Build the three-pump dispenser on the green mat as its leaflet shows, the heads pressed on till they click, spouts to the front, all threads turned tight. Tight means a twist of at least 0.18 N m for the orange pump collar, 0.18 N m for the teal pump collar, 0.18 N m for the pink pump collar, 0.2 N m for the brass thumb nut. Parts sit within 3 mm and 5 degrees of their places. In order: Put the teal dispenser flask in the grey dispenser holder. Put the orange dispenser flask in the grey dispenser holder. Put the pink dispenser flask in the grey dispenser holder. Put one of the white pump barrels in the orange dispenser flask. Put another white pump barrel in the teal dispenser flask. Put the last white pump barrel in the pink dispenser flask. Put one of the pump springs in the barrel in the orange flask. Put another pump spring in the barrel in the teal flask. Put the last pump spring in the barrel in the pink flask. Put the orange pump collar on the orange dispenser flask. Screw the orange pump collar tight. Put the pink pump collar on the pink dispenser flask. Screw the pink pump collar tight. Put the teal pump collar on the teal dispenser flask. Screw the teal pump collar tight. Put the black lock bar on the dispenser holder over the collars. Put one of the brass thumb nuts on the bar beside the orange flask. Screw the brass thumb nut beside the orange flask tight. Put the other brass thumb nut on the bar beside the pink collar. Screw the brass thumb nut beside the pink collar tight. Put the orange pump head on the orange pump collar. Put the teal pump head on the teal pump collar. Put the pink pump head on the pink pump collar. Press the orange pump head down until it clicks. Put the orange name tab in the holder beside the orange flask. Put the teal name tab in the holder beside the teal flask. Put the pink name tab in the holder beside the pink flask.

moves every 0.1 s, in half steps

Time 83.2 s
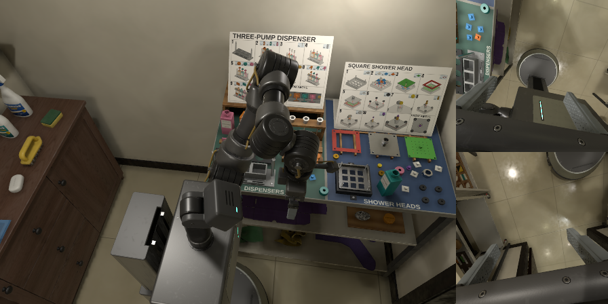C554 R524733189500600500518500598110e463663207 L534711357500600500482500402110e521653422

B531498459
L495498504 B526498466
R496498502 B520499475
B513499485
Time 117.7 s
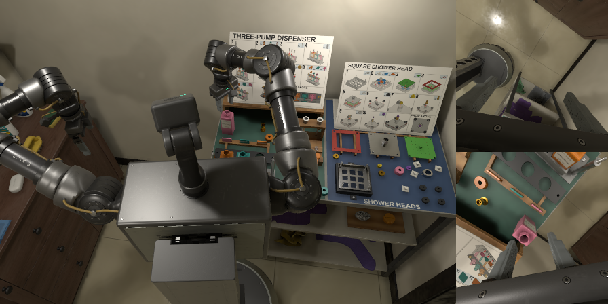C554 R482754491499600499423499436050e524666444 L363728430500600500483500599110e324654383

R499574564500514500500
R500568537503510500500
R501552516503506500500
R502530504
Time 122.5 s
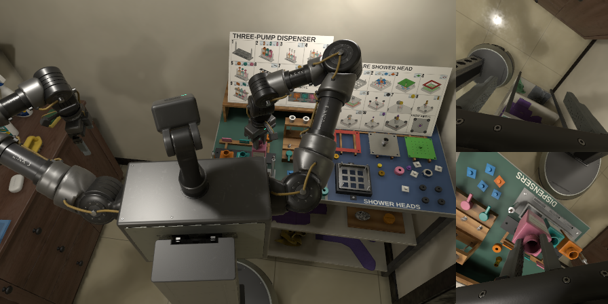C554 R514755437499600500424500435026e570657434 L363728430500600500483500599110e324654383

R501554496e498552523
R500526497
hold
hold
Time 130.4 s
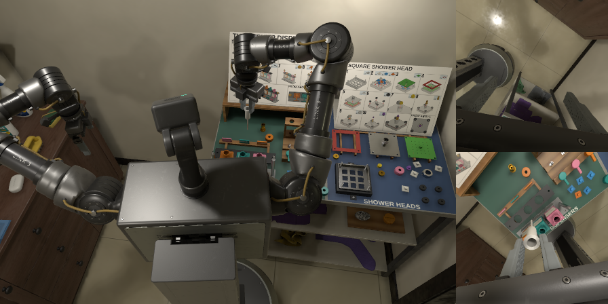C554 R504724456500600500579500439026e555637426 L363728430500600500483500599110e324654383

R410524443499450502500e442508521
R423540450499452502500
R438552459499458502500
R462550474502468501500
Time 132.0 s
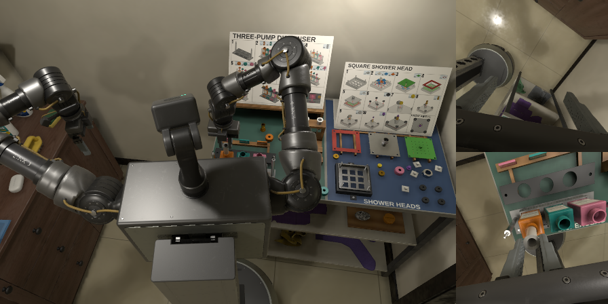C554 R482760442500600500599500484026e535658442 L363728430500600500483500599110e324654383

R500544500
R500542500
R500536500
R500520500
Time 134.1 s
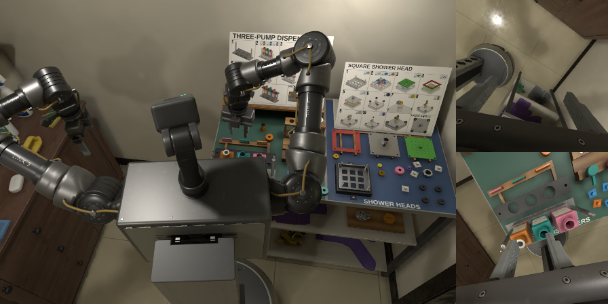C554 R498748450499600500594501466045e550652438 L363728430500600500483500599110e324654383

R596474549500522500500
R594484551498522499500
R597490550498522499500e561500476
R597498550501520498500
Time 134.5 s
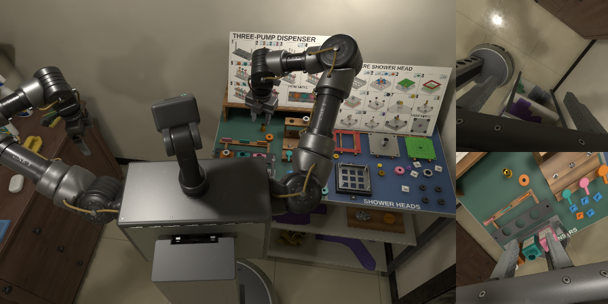C554 R519745461499600499587501451045e567652432 L363728430500600500483500599110e324654383

R597504550501520498500
R597512550501522498500
R597518550500522500500
R597524550500522500500e544540495
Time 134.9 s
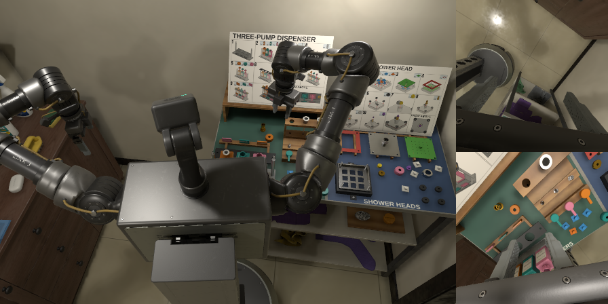C554 R540748472499600499578501438045e578656429 L363728430500600500483500599110e324654383

R596530549501522498500e538544499
R591538548501522498500e526540502
R585546546501522498500
R574556541501520498500
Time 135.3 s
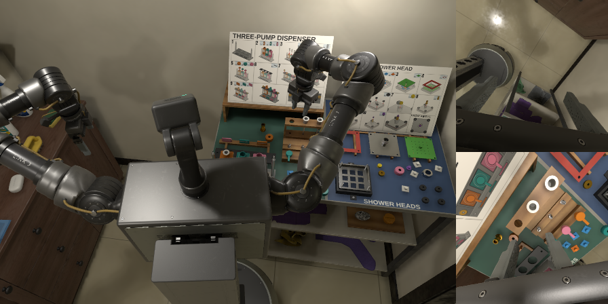C554 R559757482499600499567500426045e584665429 L363728430500600500483500599110e324654383

R562564534501520498500e515564514
R540560523501516498500e512558511
R520548510500510500500e504536508
R505524504
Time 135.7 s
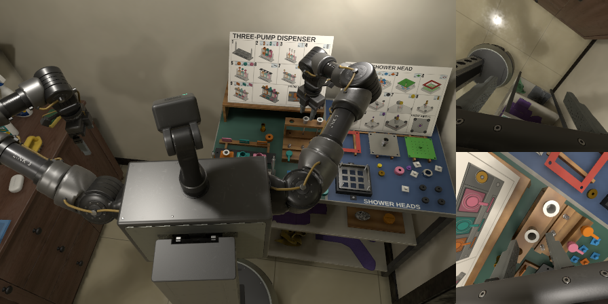C554 R567768486499600499559500419045e586676432 L363728430500600500483500599110e324654383

hold
hold
hold
R498512499
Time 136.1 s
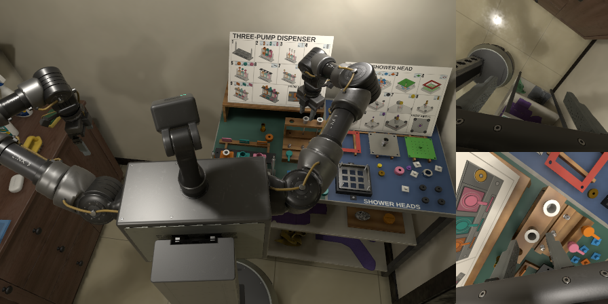C554 R567769486499600500559500419045e586676432 L363728430500600500483500599110e324654383

R498524499
R498526499500502500500
R499520502
R498512499
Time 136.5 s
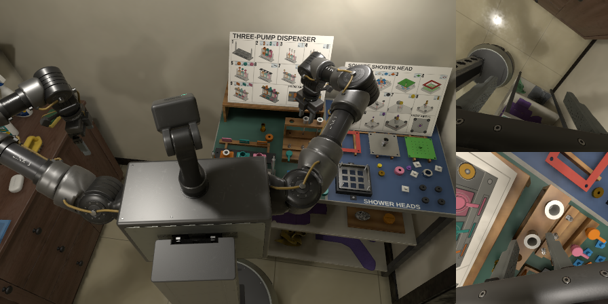C554 R567774486499600499558500419045e586679433 L363728430500600500483500599110e324654383

hold
hold
R500500500500500500478
hold
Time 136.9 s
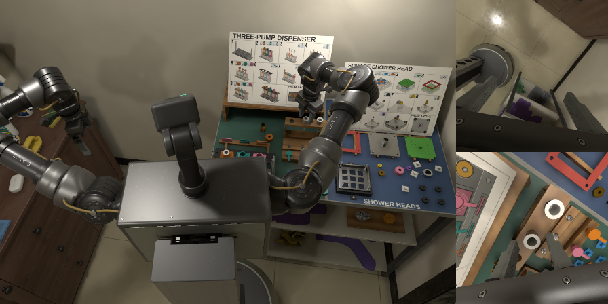C554 R567774485499600500558500419038e586679433 L363728430500600500483500599110e324654383

hold
hold
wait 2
R500478500
R500452500
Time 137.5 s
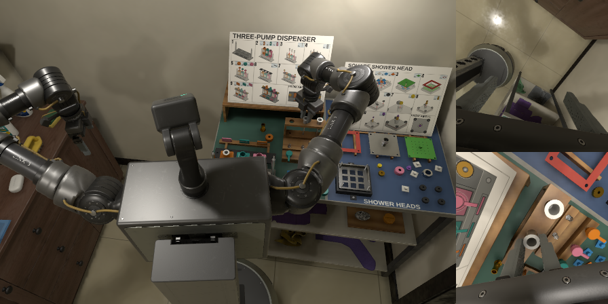C554 R567774485500600499558500419025e586679432 L363728430500600500483500599110e324654383

R500424500
R500406500
R500398497500498500500
R495396496500494500500
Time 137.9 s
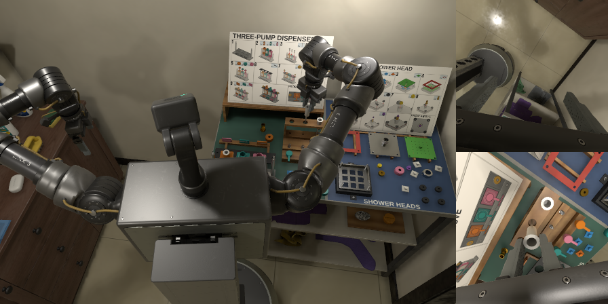C554 R566754486499600500559500419025e586668429 L363728430500600500483500599110e324654383

R480406487500486500500e487438480
R460416473500480500500e484432478
R443430460500476500500e485436476
R429440452500476500500e482438477
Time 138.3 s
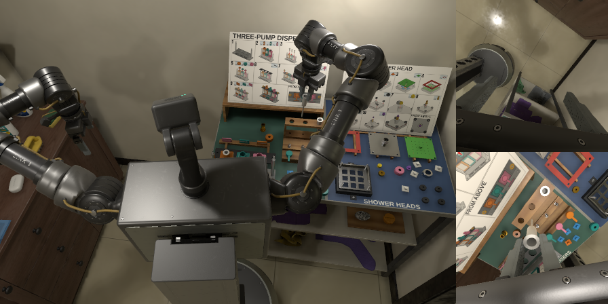C554 R559735480499600500569501428025e583654424 L363728430500600500483500599110e324654383

R419452444498476499500e481448478
R416462442498476499500e482460484
R414472441499476502500e483470490
R412476441499474502500
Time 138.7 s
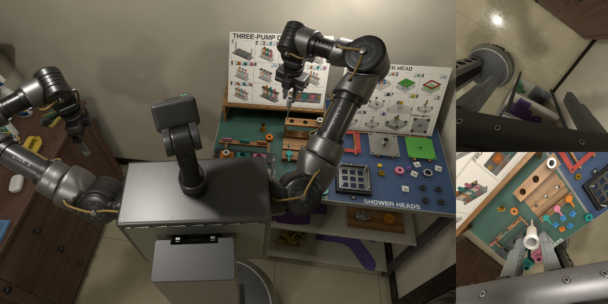C554 R541727468500600500581500441025e579645421 L363728430500600500483500599110e324654383

R410482440499474502500
R410490440499476502500
R410498440499476502500
R410504440499474502500
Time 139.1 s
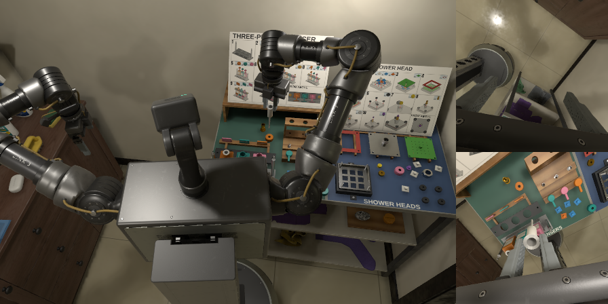C554 R522724455500600500591500458025e573641422 L363728430500600500483500599110e324654383

R410514440499474502500e450490517
R413526442499476502500e443494522
R423542450499478502500
R436552459499478502500
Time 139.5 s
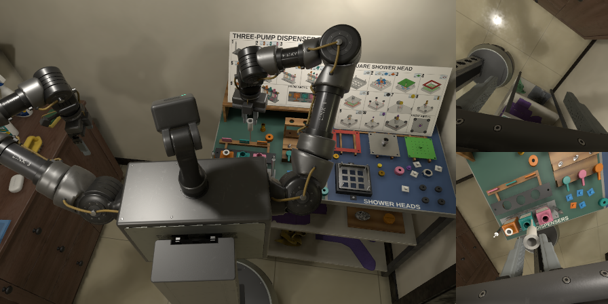C554 R504729443500600500597500475025e561640427 L363728430500600500483500599110e324654383

R461552476499482502500
R483542490499490502500
R496524495
R500508497502498501500
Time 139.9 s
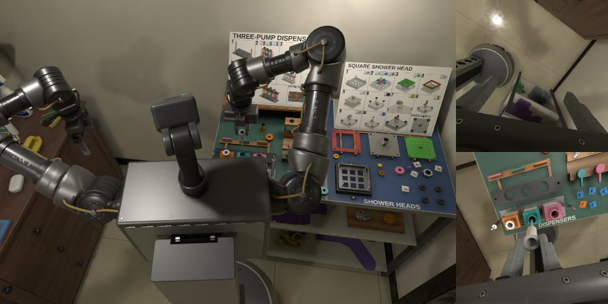C554 R498738440500600499599500484025e556645432 L363728430500600500483500599110e324654383

hold
hold
hold
hold
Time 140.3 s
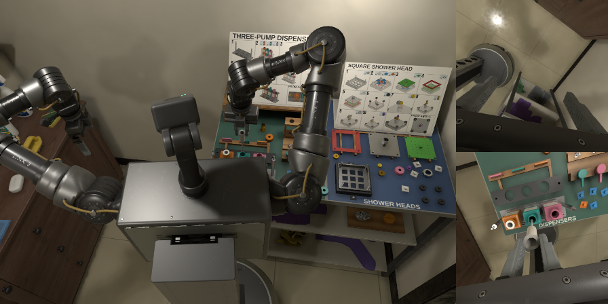C554 R498738440499600500599501484025e556645432 L363728430500600500483500599110e324654383

R502500501
R502500501
hold
hold
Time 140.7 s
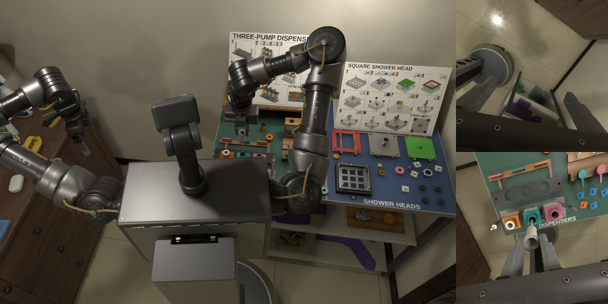C554 R498738440499600500599501484025e556645432 L363728430500600500483500599110e324654383

R500522500
R501548498
R500574497
R500586497e482556534
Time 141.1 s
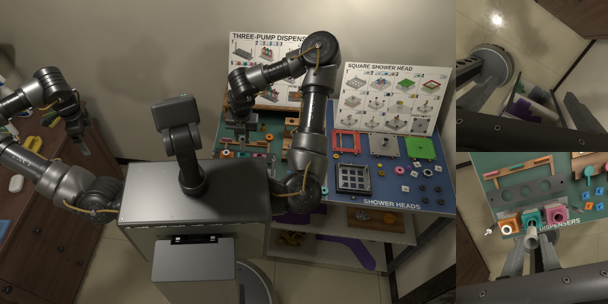C554 R498750439499600500599501484025e554651436 L363728430500600500483500599110e324654383

R500576497e484550528
R500560500500500500500e489542522
R498548499
R501546498
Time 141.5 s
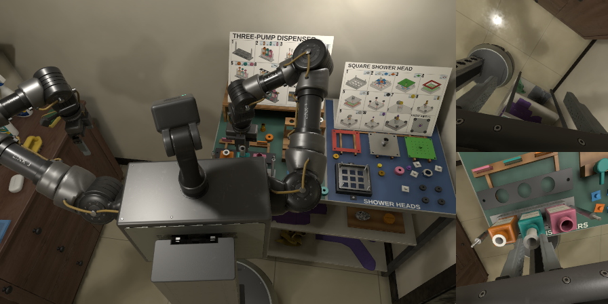C554 R498763439500600500599500484025e551661441 L363728430500600500483500599110e324654383

R500542500
R500536500
R500520500
R500506500
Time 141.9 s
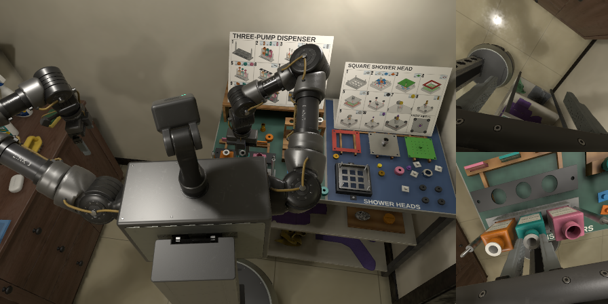C554 R498769439499600500599501484025e550667444 L363728430500600500483500599110e324654383

hold
hold
hold
hold
R500500500500500500511
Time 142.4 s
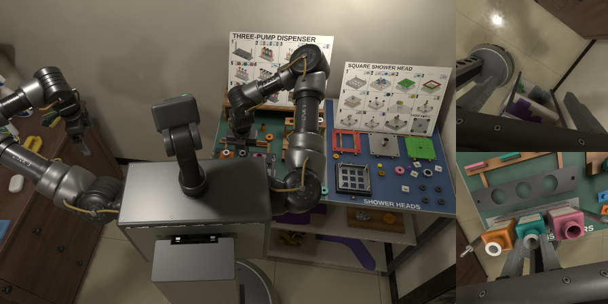C554 R498769439499600500599501484025e550667444 L363728430500600500483500599110e324654383

hold
hold
hold
hold
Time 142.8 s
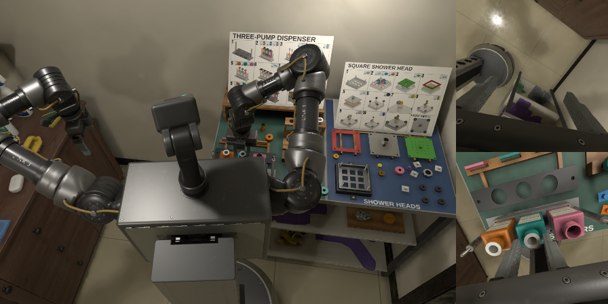C554 R498769439499600500599501484036e550667444 L363728430500600500483500599110e324654383

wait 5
R501500498
hold
hold
hold
R504486501
R509474504500500500509
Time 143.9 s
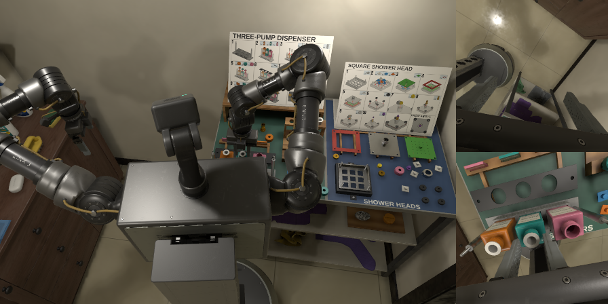C554 R498768439499600500599500484036e551666444 L363728430500600500483500599110e324654383

R529474514
R551478526
R571476538e570480473
R585472546
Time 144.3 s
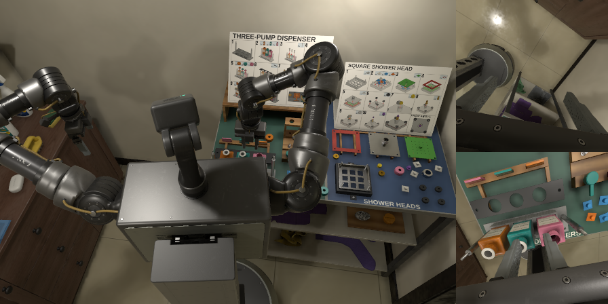C554 R508763445499600500599500484036e561662439 L362728430500600500483500599110e324654383

R591472548
R591474548
R593474550
R593476550e558492463
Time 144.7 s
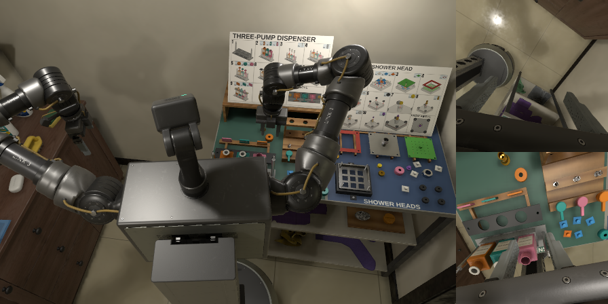C554 R528757455499600500599501484045e578661431 L363728430500600500483500599110e324654383

R593480550e548492466
R593484550e540496470
R594488551e536504475
R594490551e535520484
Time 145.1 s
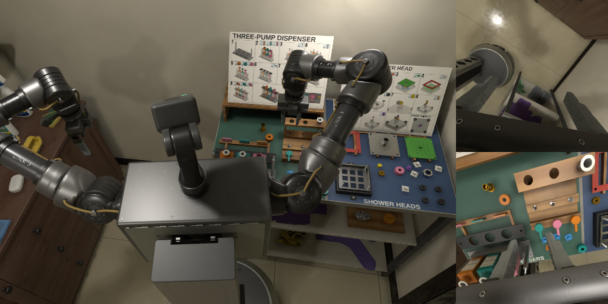C554 R548753466499600500599501484045e588660424 L363728430500600500483500599110e324654383

R594496551e527524490
R594506551
R593518550
R585530546
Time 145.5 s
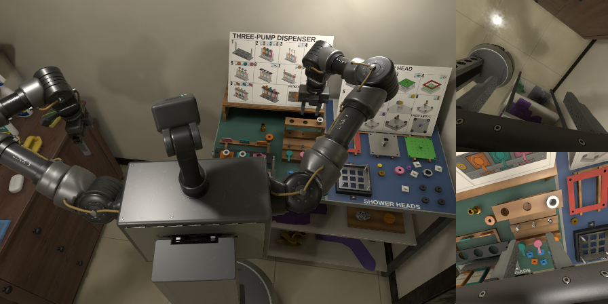C554 R569754477499600500599501484045e592665423 L363728430500600500483500599110e324654383

R570548537e504546515
R553560530e502552517
R531560518e503546512
R511546508e504536508
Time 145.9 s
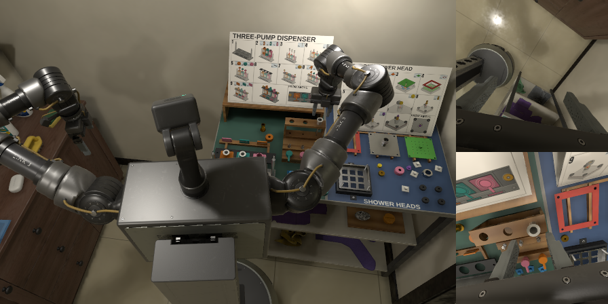C554 R581766483499600500599501484045e593675426 L363728430500600500483500599110e324654383

R502524501
hold
hold
R498500499
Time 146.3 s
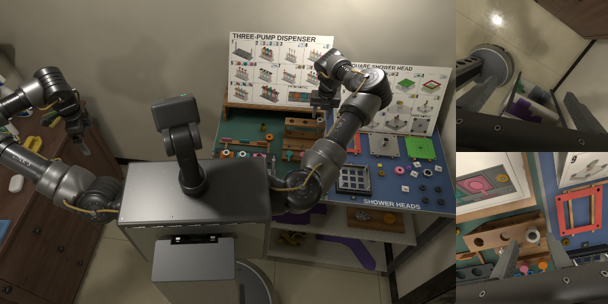C554 R581769483499600500599501484045e593677427 L363728430500600500483500599110e324654383

R500502500
R500512500
R500522500
R500526500
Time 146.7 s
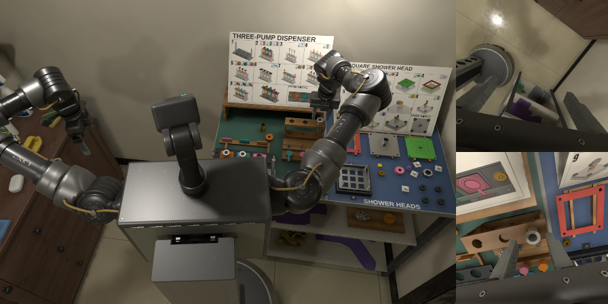C554 R581771483499600500599501484045e593679427 L363728430500600500483500599110e324654383

R500522500
R500512500
hold
hold
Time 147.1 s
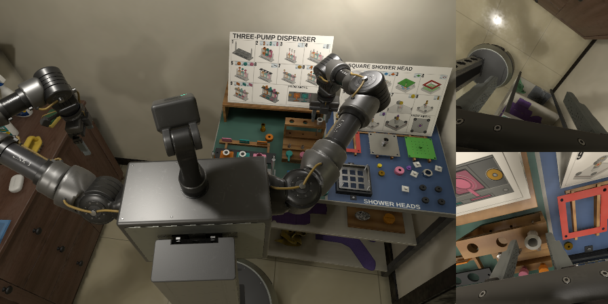C554 R581774483499600500599501484045e593680428 L363728430500600500483500599110e324654383

R500500500500500500477
hold
hold
hold
hold
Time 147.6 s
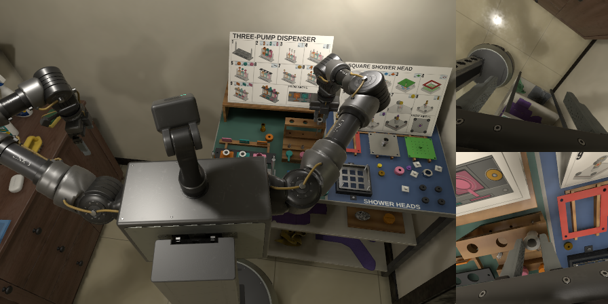C554 R581774483500600500599500484026e593681428 L363728430500600500483500599110e324654383

hold
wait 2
R500478500
R500452500
R501426498
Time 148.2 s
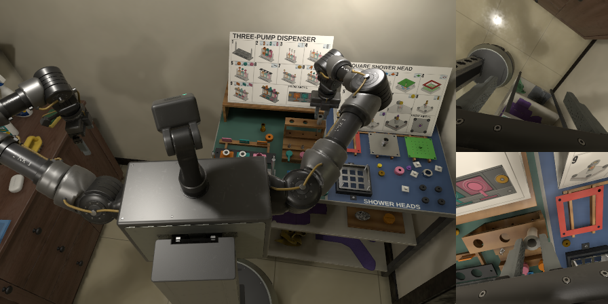C554 R581768483499600500599501484026e593678427 L363728430500600500483500599110e324654383

R500408497
R498398499
R495398496
R480404487e486434482
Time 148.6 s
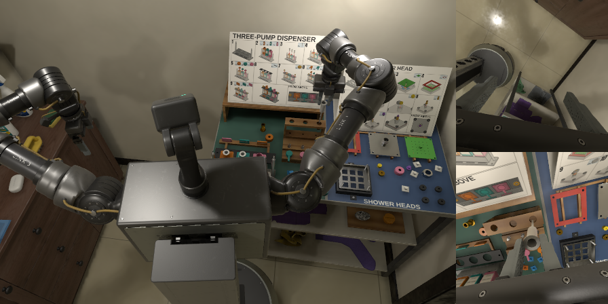C554 R580746483499600500599501484026e592667424 L363728430500600500483500599110e324654383

R462416474e490436477
R446428459e492438471
R432440451e494446471
R424452445e490446473
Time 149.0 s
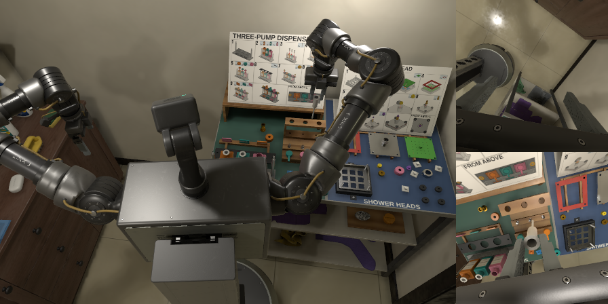C554 R570732475500600500599500484026e591653418 L363728430500600500483500599110e324654383

R418462443e490454477
R414472441e490468483
R413476440
R413482440
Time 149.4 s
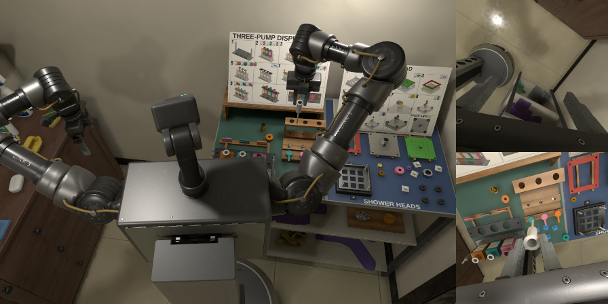C554 R549725461500600501599500484026e588645414 L363728430500600500483500599110e324654383

R410488440
R408498439
R411506438e469486514
R411516438e463488520
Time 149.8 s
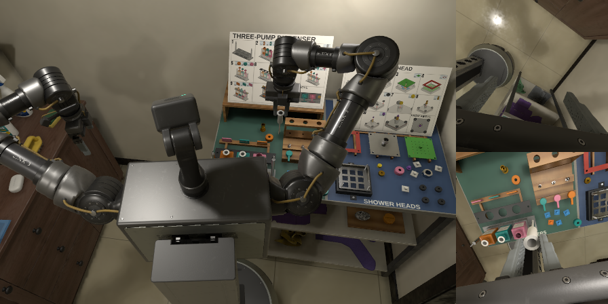C554 R533724450500600501599500484026e583642415 L363728430500600500483500599110e324654383

R413526442e457494528
R424542448
R438552459
R459552474
